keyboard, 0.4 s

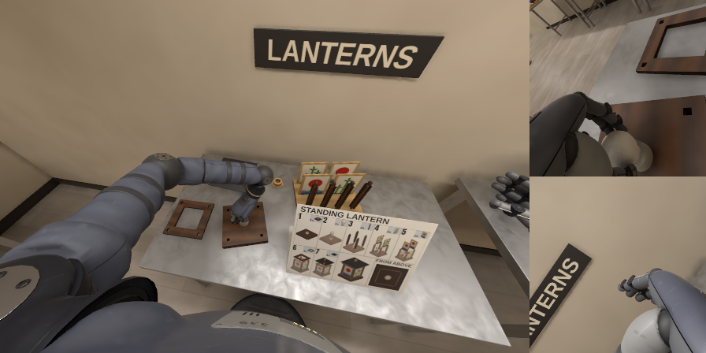R 459 277 192, -60 2 80, 80 8 60, 96, tips 15 -12 123, 21 106 124, 4 106 125, -13 107 122, -28 104 102. L -94 673 343, 0 100 0, 76 0 65, 36, tips 15 -19 124, 24 -69 126, 6 -71 125, -10 -43 56, -22 -42 51. Base. Head 12 50. Camera 764, 0 77 64, 100 0 0

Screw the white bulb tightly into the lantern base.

L> a1 q2 z5 thumb 0 16 2 index 1 -10 2 middle 0 -10 2
